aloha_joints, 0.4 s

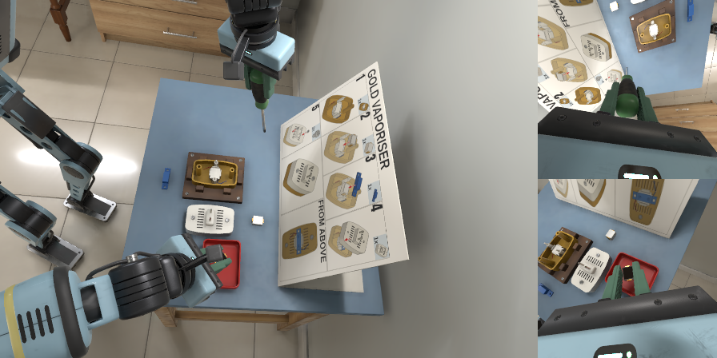R joints 95 33 -81 79 -93 40 -21, 645 -81 75, 35 61 -71, 86 -51 0, 19. L joints 124 29 -82 86 82 -104 136, 585 174 277, 16 15 -98, -97 18 -14, 29. Torso joints 398. Camera 689 -266 758, -3 49 -87, 91 38 18
[2.158, 0.498, -1.427, 1.509, 1.430, -1.808, 2.375, 0.26, 1.654, 0.567, -1.413, 1.380, -1.630, 0.703, -0.364, 0.17, 0.398]

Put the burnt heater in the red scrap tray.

[2.159, 0.497, -1.427, 1.510, 1.430, -1.809, 2.375, 0.00, 1.634, 0.561, -1.416, 1.364, -1.637, 0.683, -0.378, 0.12, 0.398]
